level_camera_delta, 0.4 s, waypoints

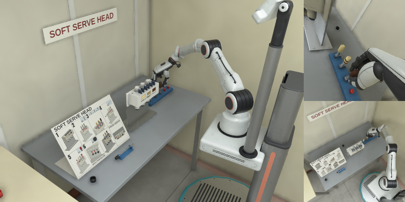R 79 1026 1857, 0 100 0, -100 0 0, 18, tips 21 46 177, 34 85 178, 9 86 178, -14 57 94, -30 55 85. Base. Camera 1128, 1 53 85, 100 -1 0

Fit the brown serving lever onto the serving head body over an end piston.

R499487500500500500482t502530488i497485494m499485493r500500494l501502495 B500500500
